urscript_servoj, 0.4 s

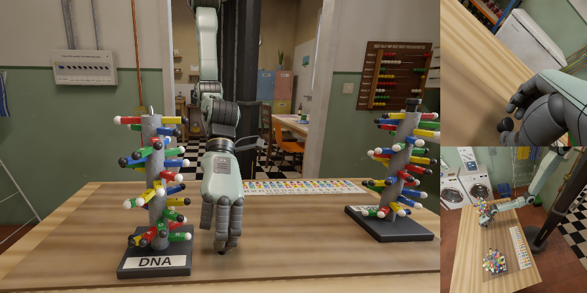R joints -54 17 73 -10 -52 6, 466 500 51, 11 -3 -99, 65 75 5, 32, tips 20 31 149, 31 81 150, 8 81 150, -13 49 80. Torso joints 831. Base. Camera 742 772 342, -68 -69 -26, -72 70 1
servoj([-0.9384, 0.3024, 1.2808, -0.1745, -0.9015, 0.1090])
rq_move(185)
set_thumb([0.020, 0.031, 0.149])
set_index([0.031, 0.081, 0.150])
set_middle([0.008, 0.081, 0.150])
set_ring([-0.013, 0.049, 0.080])
set_torso([0.831])
set_base([0.000, 0.000, 0.0000])

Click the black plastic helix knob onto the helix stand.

servoj([-0.9401, 0.3042, 1.2441, -0.1812, -0.8652, 0.1198])
rq_move(210)
set_thumb([0.019, 0.035, 0.148])
set_index([0.030, 0.076, 0.150])
set_middle([0.008, 0.077, 0.149])
set_ring([-0.013, 0.048, 0.080])
set_base([0.000, 0.000, 0.0005])
